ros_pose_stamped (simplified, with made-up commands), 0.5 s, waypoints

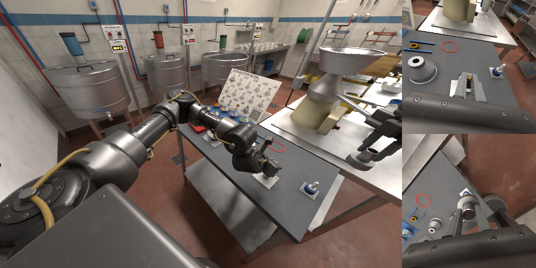R 620 -228 270, 0 0 -100, -73 -69 0, 28. L 578 -13 118, 74 -40 -54, -47 -88 0, 11. Base. Camera 121 46 569, 64 42 -65, 55 -84 0
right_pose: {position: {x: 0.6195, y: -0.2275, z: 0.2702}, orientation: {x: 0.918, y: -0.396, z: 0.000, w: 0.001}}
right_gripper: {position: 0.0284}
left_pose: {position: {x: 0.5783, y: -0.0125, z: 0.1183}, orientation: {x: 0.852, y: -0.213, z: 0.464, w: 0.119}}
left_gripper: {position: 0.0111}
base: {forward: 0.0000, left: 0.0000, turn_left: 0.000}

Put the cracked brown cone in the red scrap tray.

right_pose: {position: {x: 0.6192, y: -0.2265, z: 0.2722}, orientation: {x: 0.918, y: -0.397, z: 0.000, w: 0.001}}
right_gripper: {position: 0.0000}
left_pose: {position: {x: 0.5896, y: 0.0068, z: 0.1883}, orientation: {x: 0.853, y: -0.213, z: 0.462, w: 0.117}}
left_gripper: {position: 0.0087}
base: {forward: 0.0004, left: 0.0000, turn_left: 0.001}
